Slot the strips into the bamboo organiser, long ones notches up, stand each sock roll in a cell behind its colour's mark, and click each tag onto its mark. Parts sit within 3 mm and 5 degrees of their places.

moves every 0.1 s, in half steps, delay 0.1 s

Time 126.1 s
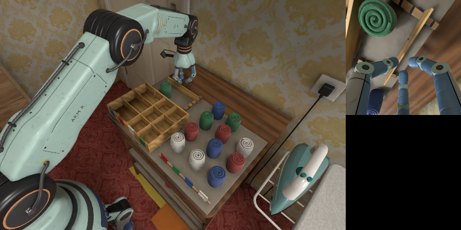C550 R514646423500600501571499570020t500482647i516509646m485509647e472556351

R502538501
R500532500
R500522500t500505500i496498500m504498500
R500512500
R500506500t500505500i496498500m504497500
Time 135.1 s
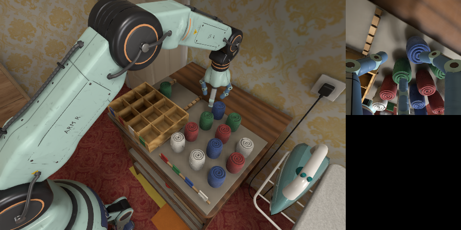C550 R546639387500600501568501427062t500461647i534520647m467519647e484544332

R530524497500500497500
R511516498
hold
R500502500500500500500
hold
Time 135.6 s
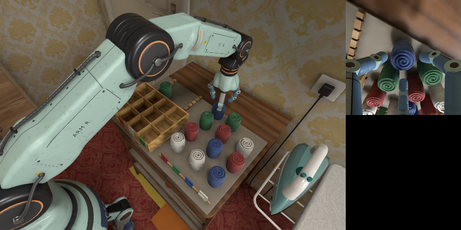C550 R552643386501600501568500427062t500461647i534520647m467519647e489551332

hold
R497514500
R497528500t500505500i496497500m505497500
R500530500
R500524500t500505500i496497500m505497500
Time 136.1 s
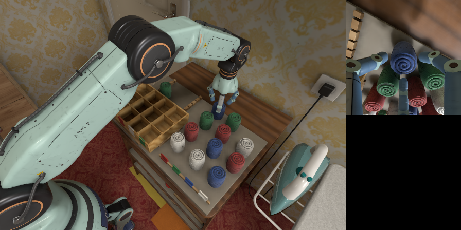C550 R551647386500600501568500427057t500464647i532518647m469518647e489553333

R500514500t500504500i496498500m503498500
Rt500507498i491495497m508495497
Rt500514496i483490494m518490493
Rt500518493i477487490m524486489
R500498500t500516494i480489492m521488491
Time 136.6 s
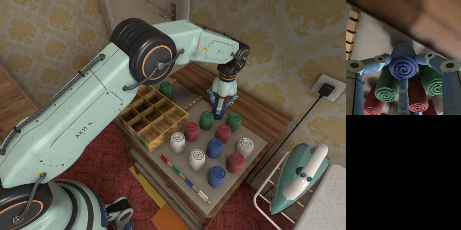C550 R552649386501600501568500427047t500468646i528516646m473516646e490554333

R500484500t500514495i483491493m518489492
R499462502t500512496i484491494m516490493
R493432502i485492494m515490494
R482414507t500511496
R462414514i486493495
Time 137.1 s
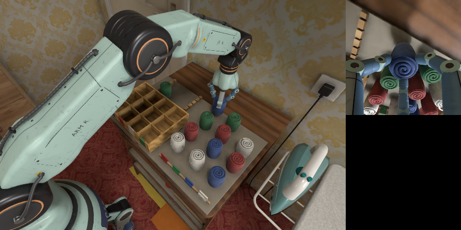C550 R550639387501600501568500427047t500469646i527515646m473516646e488550332

R443424520
R422448527
R409470532t500512496i485492494
R405486534
R402494534
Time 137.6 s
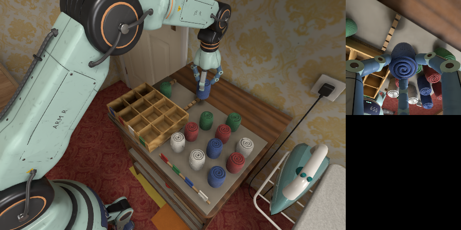C550 R531624394501600501568500427047t500468646i527515646m473516646e476536331

R399500535
R399500535
R402500534
R399500535
R399500535
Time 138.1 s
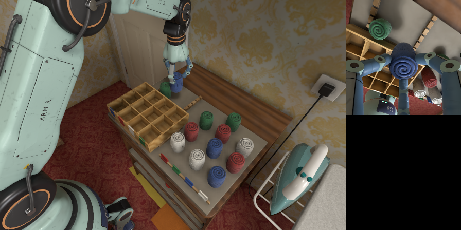C550 R503623403501600501568500427047t500468646i527515646m473516646e463529333

R403500533
R405504534
R408510534
R417524531
R430538523
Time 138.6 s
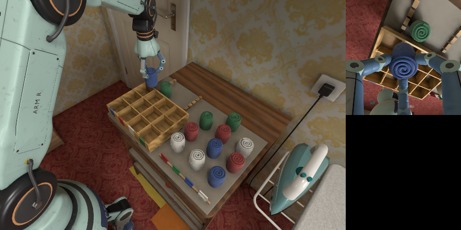C550 R477625413501600501568500427047t500468646i527515646m473516646e453526336

R456542515
R484534505
R496520502
R500506500
hold
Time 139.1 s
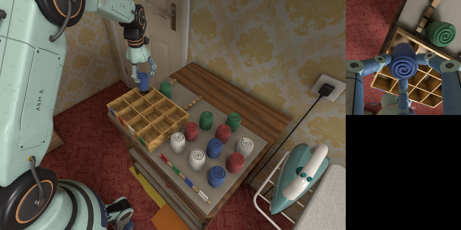C550 R469633416500600501568500427047t500468646i527515646m473516646e450529341

hold
R500520500
R498540499
R500552500
R500554500
R501546498
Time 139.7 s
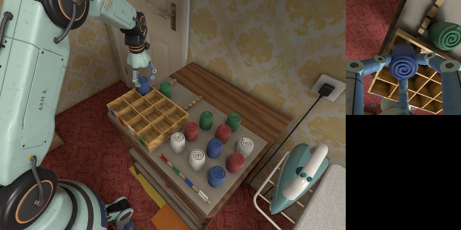C550 R468641416500600501568501427047t500468646i527515646m473516646e451532343

R501530498t500509497i489494496m512492496
R500516500t500503499i496498499m504497499
Rt500499500i501501500m499501500
Rt500497500i503502500m497502500
Rt500497500
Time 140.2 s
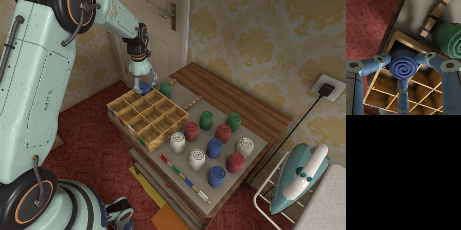C550 R469648416500600501568501427049t500467646i528516646m472516646e452535346

hold
Ri501501500m498501500
Ri501501500
Rt500499500i501501500
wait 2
R500482500t500498500i502501500m498501500
R501464498
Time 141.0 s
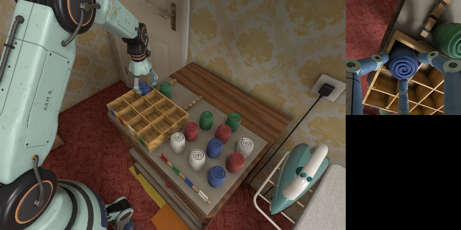C550 R468648416500600501568501427057t500463646i531518646m468518646e452535346

R505460494
R512464487
R533474465498502499500
R553484445
R566490432500504500500
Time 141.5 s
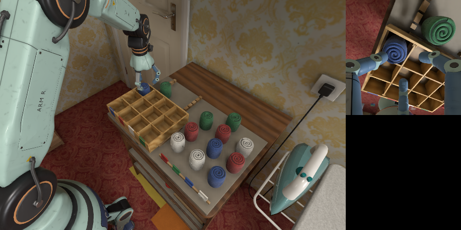C550 R474639410501600501568500427061t500462646i533519646m467519646e452529340

R571494425
R572498424500502500500
R575500423497504500500
R572500427
R573500425498502499500
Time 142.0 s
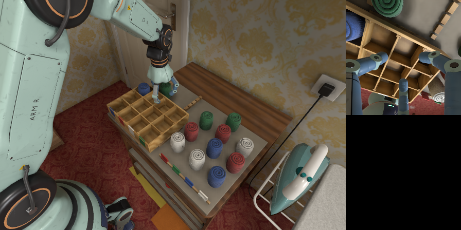C550 R494638389500600501565500424061t500462646i533519646m467519646e459523329

R572500424500502500500
R573500422500504500500
R573500425
R575500423498504499500
R573500425
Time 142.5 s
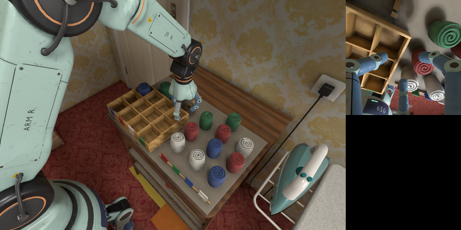C550 R514638368500600501564501423061t500462646i533519646m467519646e466521319

R573500425498502499500
R572502427498504499500
R569504427
R566508432498502499500
R560514440498502499500
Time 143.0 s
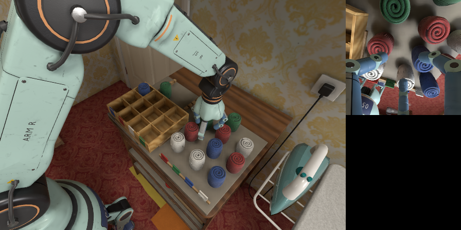C550 R534638348500600501561500421061t500462646i533519646m467519646e474522312

R542522457
R521524478
R506516492
R501504498501502498500
hold
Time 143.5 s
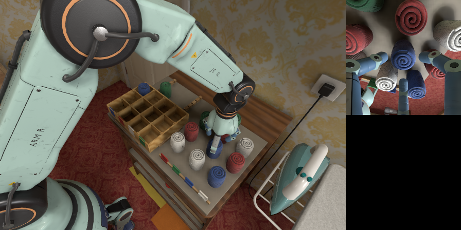C550 R542643340500600500561500420061t500462646i533519646m467519646e480526309

R500500500500500500500
R499504502
R499516502
R500528500t500504500i496498500m504498500
R500530500
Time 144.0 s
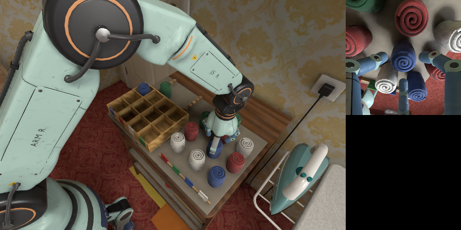C550 R542645340501600500560500420061t500462646i533519646m467519646e481527310

R500524500t500504500m504498500
R500514500t500504500i496498500m504498500
Rt500502500m503498500
Rt500511497i486492495m514492495
Rt500520492i475485488m526485487
R500498500t500522491i473484486m528484485
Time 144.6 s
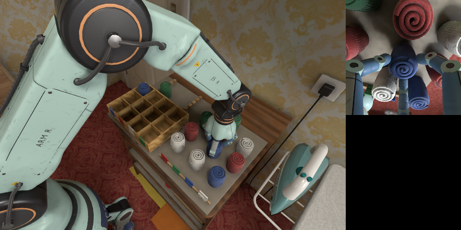C550 R542650340501600501560500420048t500468646i527516646m472516646e483529311

R500484500t500519493i475486488m525486488
R499464502t500517494i477487490m523487490
R495438504t500516494i478488490m522488490
R487418510i479488491m521488491
R472414521t500515495i479489491
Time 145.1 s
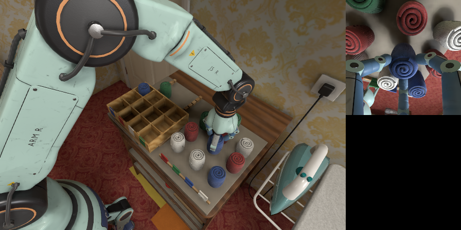C550 R541639340501600501560500420046t500469645i527515646m473515646e479525309

R455424534
R438442546
R425466554i480489492m520489492
R419484559
R419494562
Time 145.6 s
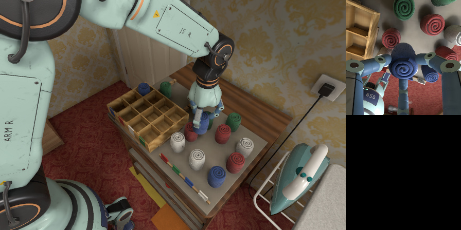C550 R525624352501600501560500420047t500469646i527515646m473515646e466516308

R419500562t500514495
R417500561
R417500561i481490492m519490492
R420500560
R420500560
